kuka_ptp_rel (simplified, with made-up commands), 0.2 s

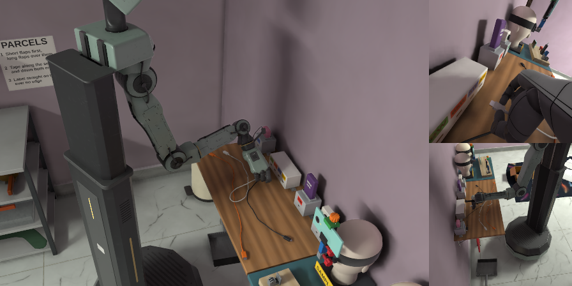R joints 17 11 90 -41 -94 102, 523 -280 26, 22 -15 -96, -49 -87 2, 4, tips 23 39 128, 24 71 130, 8 54 76, -14 52 68. Torso joints 672. Base. Camera -644 -1002 1244, 60 53 -60, 67 -74 2

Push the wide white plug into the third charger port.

PTP_REL {A1 0.63, A2 3.28, A3 -4.94, A4 0.33, A5 0.74, A6 -0.86}
GRIP(0.0)
SET_thumb({thumb_x -0.6, thumb_y 1.8, thumb_z 0.1})
